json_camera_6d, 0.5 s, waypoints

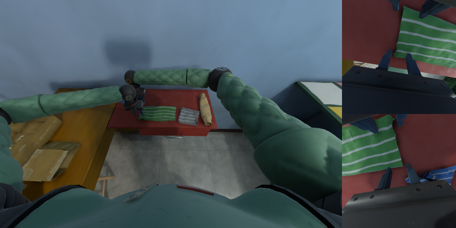R -229 -82 851, 5 68 73, -100 5 2, 40. L -225 -2 791, 5 55 83, 100 -5 -3, 40. Base. Head 0 52. Camera 1435, 0 -61 -79
{"right": {"position": [-0.229, -0.082, 0.851], "rotation": [0.019, 0.735, -0.678, -0.999, 0.047, 0.023], "gripper": 0.040}, "left": {"position": [-0.225, -0.002, 0.791], "rotation": [-0.024, -0.835, 0.550, 0.999, -0.047, -0.027], "gripper": 0.040}, "base": [0.000, 0.000, 0.000], "head": [-0.001, 0.900]}

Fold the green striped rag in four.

{"right": {"position": [-0.229, -0.055, 0.881], "rotation": [0.031, 0.734, -0.679, -0.998, 0.058, 0.017], "gripper": 0.040}, "left": {"position": [-0.224, 0.022, 0.820], "rotation": [-0.045, -0.836, 0.547, 0.998, -0.061, -0.011], "gripper": 0.040}, "base": [0.000, 0.000, 0.000], "head": [0.001, 0.899]}
